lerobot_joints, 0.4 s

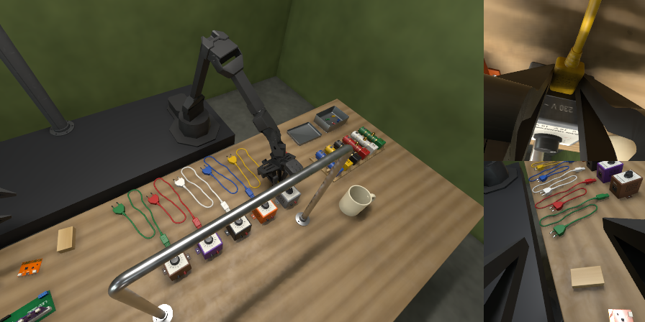R joints 50 -16 139 101 25 61, 246 -118 216, 20 88 -43, 98 -18 8, 66. L joints -22 18 117 22 25 -41, 473 605 27, 39 -1 -92, 0 100 -1, 19. Camera 763 170 782, -47 40 -79, 56 82 8
{"right_j1.pos": 49.9, "right_j2.pos": -16.3, "right_j3.pos": 139.0, "right_j4.pos": 100.6, "right_j5.pos": 25.0, "right_j6.pos": 60.5, "right_grip.pos": 100, "left_j1.pos": -22.3, "left_j2.pos": 17.9, "left_j3.pos": 117.3, "left_j4.pos": 21.9, "left_j5.pos": 25.0, "left_j6.pos": -40.7, "left_grip.pos": 29}

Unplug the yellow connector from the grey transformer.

{"right_j1.pos": 49.9, "right_j2.pos": -16.3, "right_j3.pos": 139.0, "right_j4.pos": 100.6, "right_j5.pos": 25.0, "right_j6.pos": 60.5, "right_grip.pos": 100, "left_j1.pos": -22.9, "left_j2.pos": 16.8, "left_j3.pos": 119.5, "left_j4.pos": 22.0, "left_j5.pos": 24.7, "left_j6.pos": -41.3, "left_grip.pos": 23}
